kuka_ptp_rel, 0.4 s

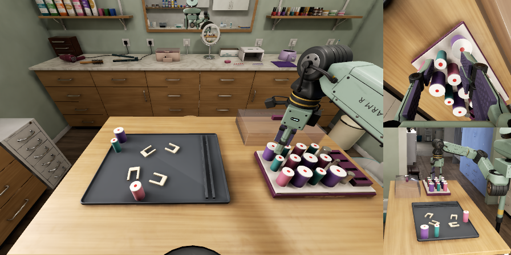R joints 93 109 -70 102 -67 104 -39, 585 -279 135, 0 -1 -100, 81 -58 1, 44. Torso joints 593. Base. Camera 242 1 474, 78 1 -63, 1 -100 0

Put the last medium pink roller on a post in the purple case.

PTP_REL {A1 -0.98, A2 2.36, A3 5.07, A4 14.40, A5 7.19, A6 -3.53, A7 19.08}
